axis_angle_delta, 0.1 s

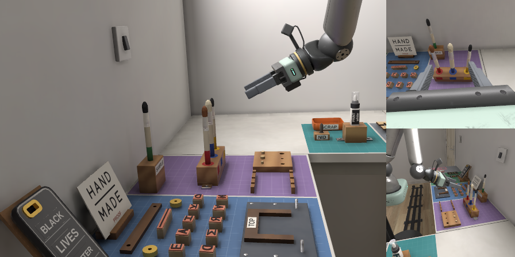R 493 -253 215, 90 8 -43, 8 -100 0, 70. Base. Camera 442 718 374, 20 -95 -25, -98 -19 -7

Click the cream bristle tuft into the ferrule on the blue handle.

position: -0.3 0.0 0.2; rotation: -0.18 0.98 0.01 1.5
base: 0.0 0.0 0.0
